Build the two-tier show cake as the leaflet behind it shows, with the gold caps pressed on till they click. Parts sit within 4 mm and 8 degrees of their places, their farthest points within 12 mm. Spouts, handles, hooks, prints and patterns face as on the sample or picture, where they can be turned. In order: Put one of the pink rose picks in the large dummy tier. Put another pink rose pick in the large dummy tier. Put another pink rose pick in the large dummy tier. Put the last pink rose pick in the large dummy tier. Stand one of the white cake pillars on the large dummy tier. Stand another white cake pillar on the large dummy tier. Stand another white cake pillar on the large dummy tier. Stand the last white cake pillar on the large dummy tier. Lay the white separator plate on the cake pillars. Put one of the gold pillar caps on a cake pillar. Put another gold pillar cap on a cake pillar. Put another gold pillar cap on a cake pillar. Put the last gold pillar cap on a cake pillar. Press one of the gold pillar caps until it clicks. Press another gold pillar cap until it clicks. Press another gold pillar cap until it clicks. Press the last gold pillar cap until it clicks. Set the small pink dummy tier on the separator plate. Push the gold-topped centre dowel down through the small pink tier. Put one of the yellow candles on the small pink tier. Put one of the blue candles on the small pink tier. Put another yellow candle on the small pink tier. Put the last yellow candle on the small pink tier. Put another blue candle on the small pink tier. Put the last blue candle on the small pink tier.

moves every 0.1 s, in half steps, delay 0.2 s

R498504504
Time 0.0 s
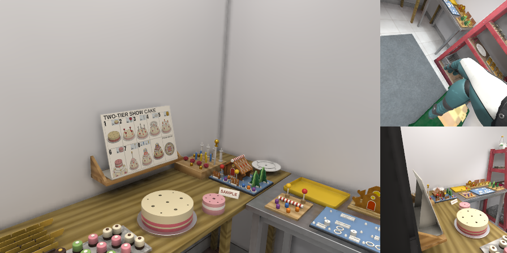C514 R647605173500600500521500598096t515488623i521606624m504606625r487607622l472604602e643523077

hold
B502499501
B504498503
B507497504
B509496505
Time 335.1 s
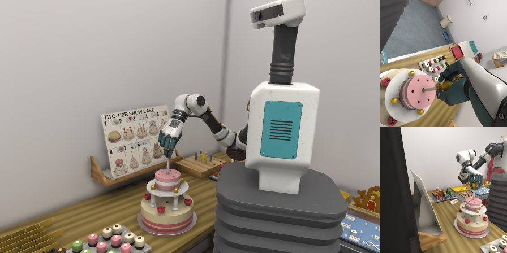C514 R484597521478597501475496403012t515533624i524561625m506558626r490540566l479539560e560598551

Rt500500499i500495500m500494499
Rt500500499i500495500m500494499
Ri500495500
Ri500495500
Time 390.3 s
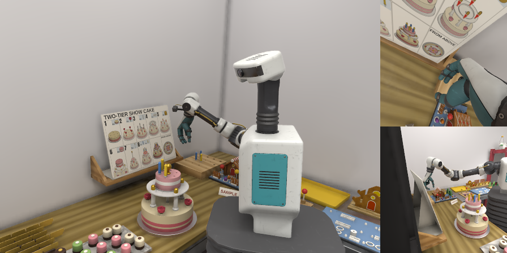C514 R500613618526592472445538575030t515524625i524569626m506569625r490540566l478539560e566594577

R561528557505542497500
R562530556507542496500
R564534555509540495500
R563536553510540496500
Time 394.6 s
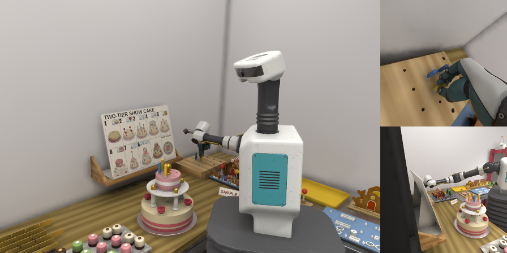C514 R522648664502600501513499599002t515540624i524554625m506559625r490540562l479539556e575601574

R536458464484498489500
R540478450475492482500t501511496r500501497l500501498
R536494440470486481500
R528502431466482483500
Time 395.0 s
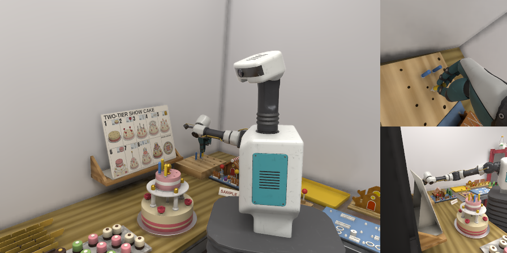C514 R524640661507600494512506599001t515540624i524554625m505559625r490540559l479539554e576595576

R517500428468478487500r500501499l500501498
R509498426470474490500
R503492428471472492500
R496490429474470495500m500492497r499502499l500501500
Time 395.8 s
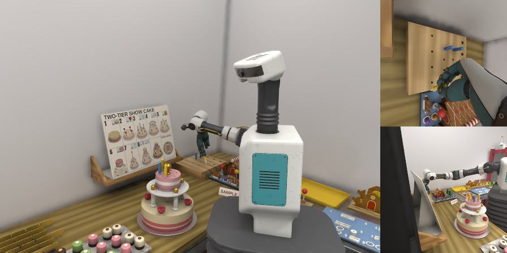C514 R524639640530588465486541590001t515540624i524554625m505559625r490542556l478542551e574595576

R480480433480462505500
R478480434483462506500
R476478435484462508500
R475476433486462508500
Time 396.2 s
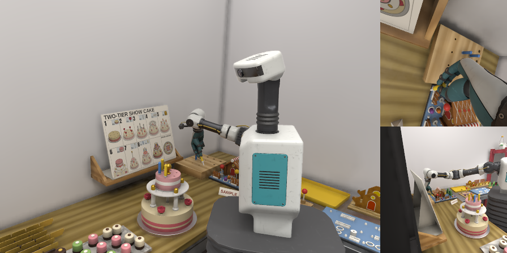C514 R518636629539583460465553577001t515540624i524554625m505559625r490543556l478542551e573594577

R476474435487460510500
R475474436488460512500
R475474436488462512500
R474474434488462512500
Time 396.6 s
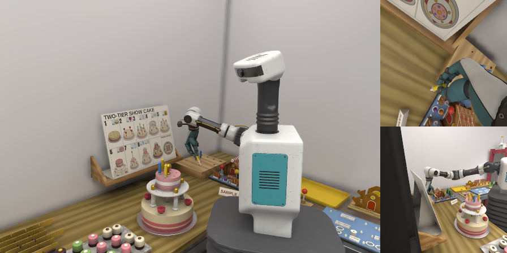C514 R511631617546581464442558557001t515540624i524554625m505559625r490543556l478542551e572594577

R475474433490460513500
R476472435491460512500
R476472435492460514500
R476472435492462514500t500511496i499495499m500491496
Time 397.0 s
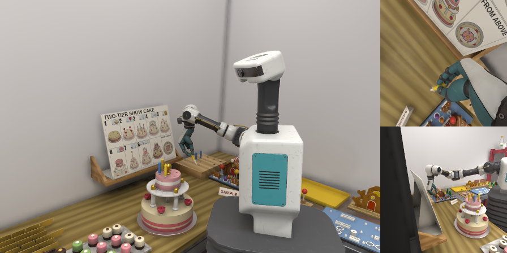C514 R505627607548582469428557538001t515540624i524554625m505559625r490543556l478542551e571595576

R478474434492462514500
R480472433492462514500
R480472433493460516500
R480470433493460516500
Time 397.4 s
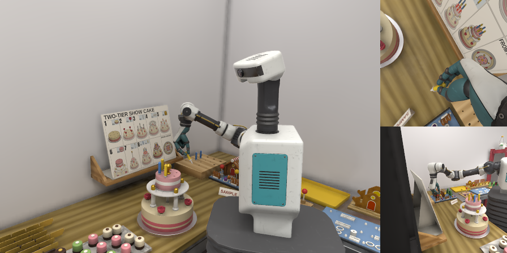C514 R499621595548585479415551512001t515540624i524554625m506558625r490543556l478542551e568596576

R481472432493460516500
R483472431495462515500
R485472430496462517500
R487472428494462518500
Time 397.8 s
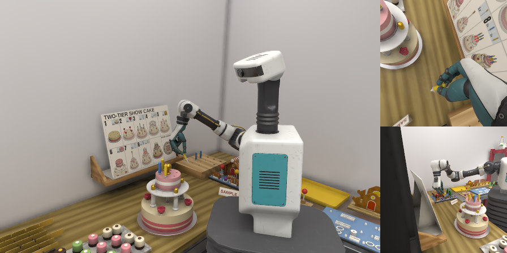C514 R495616583544589487411543486001t515540624i524553625m506558625r490543556l478542551e565598576

R489472429494462518500
R489472429493462516500
R491472428495462515500
R493474427496460517500
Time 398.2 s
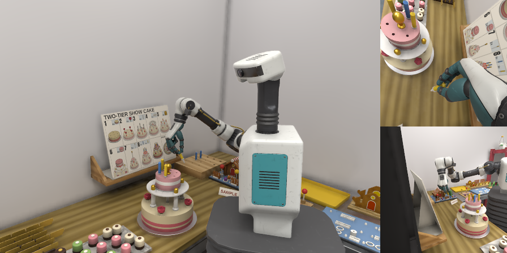C514 R491611570537593495413532463001t515540624i524553625m506558625r490543556l478542551e562598575

R495474428496460517500
R498474428494460518500
R500474427494462518500
R502476426494462518500
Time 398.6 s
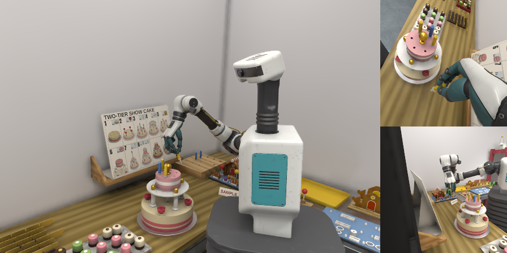C514 R490607559528596501421524443001t515540624i524553625m506558625r490543556l478542551e559600574

R504476427496462517500
R504478427493460516500
R507480428493460516500
R507482428493462516500
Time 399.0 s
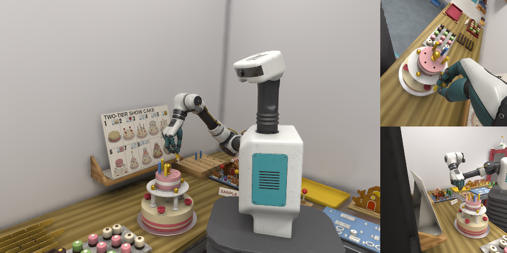C514 R490602546517598503436514424001t515540624i524553625m506558625r490543556l478542551e555602573

R510484428493462516500
R509488431493462516500
R508500441494468513500
R505512455496476509500
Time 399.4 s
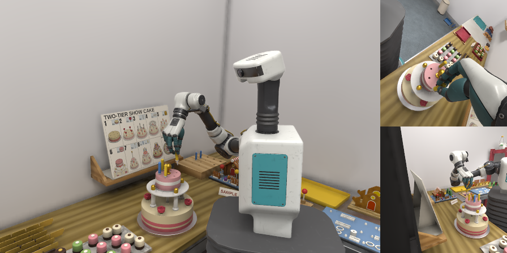C514 R491599533505600502457505410001t515540624i524553625m506558625r490543556l478542551e549604571

R504518472498486504500
R502512485
hold
hold
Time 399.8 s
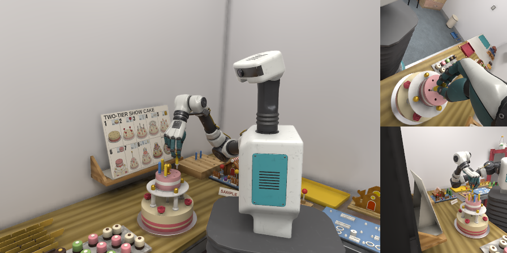C514 R492600525498600500473499404001t515540624i524553625m506558625r490543556l478542551e547608569

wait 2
R497500495
R495502496
hold
Rt500511496i499496498m500491495
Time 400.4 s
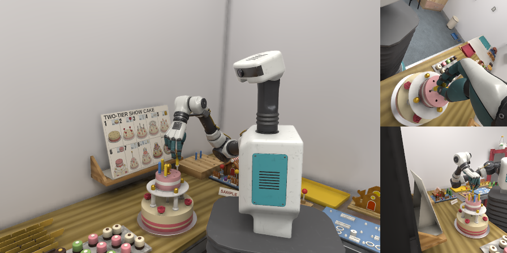C514 R492601525498600500473499404001t515540624i524553625m506558625r490543556l478542551e547608569

hold
hold
R502506496495498503500t499508497i499499499m500494497
R503512501490500506500i499499500
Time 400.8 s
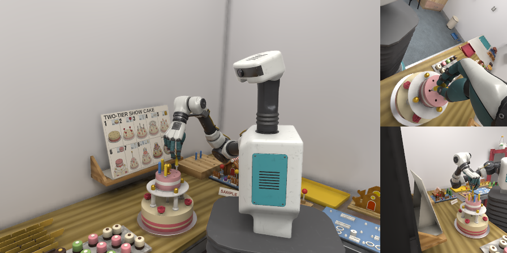C514 R492601525498600500473499404001t515539624i524553625m506558625r490543556l478542551e547608569

R504516502491500505500
R502516499
R499522494
R496528493500500500500
